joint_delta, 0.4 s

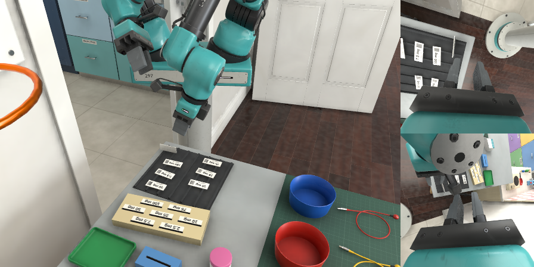R joints -21 24 125 36 -14 75, 559 -79 1007, 68 35 -65, 74 -31 60, 20. L joints -19 49 105 2 32 -87, 572 18 841, -10 -33 -94, -96 27 0, 30. Camera 1285 112 1332, -81 -5 -59, -6 100 0

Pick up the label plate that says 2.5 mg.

L502512473499516495500
